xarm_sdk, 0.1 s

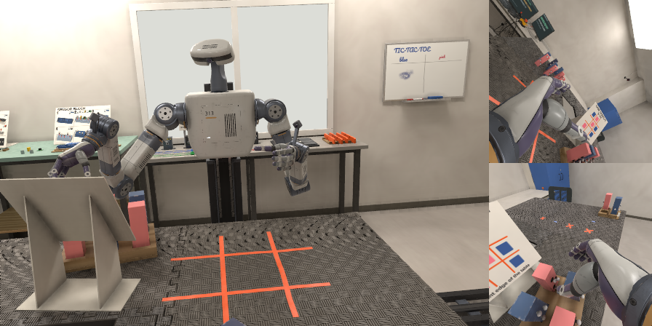R 529 -469 227, 62 13 -78, 21 -98 0, 72, tips 15 5 125, 21 91 126, 4 92 126, -12 94 122, -28 95 107. L 507 131 276, 37 -92 16, -93 -38 -1, 96, tips 15 12 123, 21 -106 124, 4 -106 125, -13 -107 122, -28 -104 102. Base. Camera 1634 -19 534, -97 7 -25, 8 100 -5
right.set_servo_cartesian([528.9, -469.2, 227.1, 179.7, -39.1, 12.3])
right.set_gripper_position(635)
right.move_thumb(15.1, 4.8, 125.2)
right.move_index(20.9, 91.2, 126.1)
right.move_middle(4.1, 91.9, 125.5)
right.move_ring(-12.4, 94.0, 121.8)
right.move_little(-28.1, 94.9, 107.0)
left.set_servo_cartesian([507.1, 130.7, 275.6, -2.6, -80.9, 114.7])
left.set_gripper_position(850)
left.move_thumb(15.0, 12.0, 123.1)
left.move_index(21.1, -105.6, 124.2)
left.move_middle(4.0, -106.2, 125.3)
left.move_ring(-12.6, -106.9, 121.5)
left.move_little(-28.2, -104.4, 102.2)
base.move(0.0, 0.0, 0.0)

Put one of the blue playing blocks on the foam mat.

right.set_servo_cartesian([525.1, -471.4, 225.7, 180.0, -38.4, 11.5])
right.set_gripper_position(692)
right.move_thumb(15.1, 0.1, 124.0)
right.move_index(21.0, 93.0, 124.9)
right.move_middle(4.1, 93.3, 125.3)
right.move_ring(-12.5, 94.2, 121.7)
right.move_little(-28.1, 95.9, 106.7)
left.set_servo_cartesian([507.1, 130.6, 275.5, -2.5, -80.9, 114.6])
